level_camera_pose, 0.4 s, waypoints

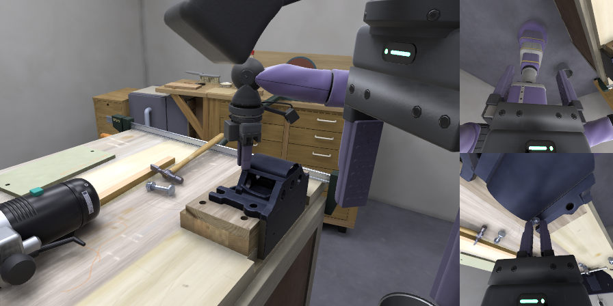R 37 271 618, 0 100 0, 35 0 -94, 11. L 87 92 138, 0 100 0, -21 0 98, 68. Camera 1313, 1 38 93, 100 -3 0
R509568405500600500535500406011 L522523285500600500479500598068

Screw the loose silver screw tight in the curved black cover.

R510568404500600500565500424011
